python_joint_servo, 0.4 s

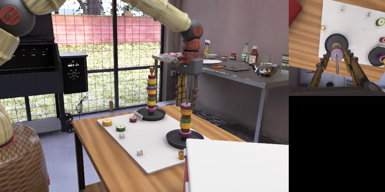R joints 11 34 14 69 1 63 -23, 730 -129 187, 0 1 -100, -20 98 1, 49. Torso joints 304. Camera 117 -834 487, 49 82 -29, 86 -51 1
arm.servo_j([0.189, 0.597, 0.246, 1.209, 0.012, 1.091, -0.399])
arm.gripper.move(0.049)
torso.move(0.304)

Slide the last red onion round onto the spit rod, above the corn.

arm.servo_j([0.189, 0.625, 0.201, 1.245, 0.012, 1.073, -0.399])
arm.gripper.move(0.044)
